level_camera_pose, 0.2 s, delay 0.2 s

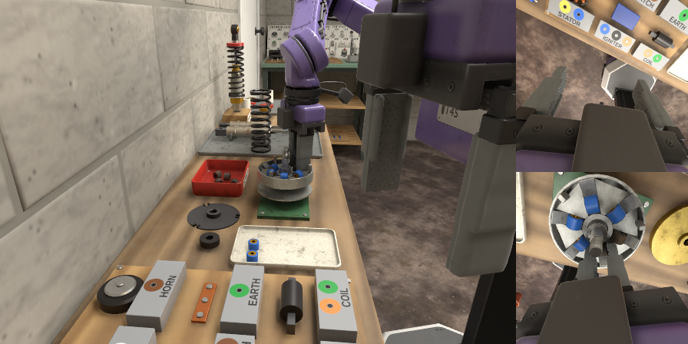R 83 268 694, 0 100 0, -39 0 92, 18. L 104 111 210, 0 100 -1, -18 1 98, 94. Base. Camera 352, 0 38 92, 100 1 0
R521567423500600500461500592018 L526528303500600499482501598094 B500500500

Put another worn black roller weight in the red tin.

R521567423500600500461501592008
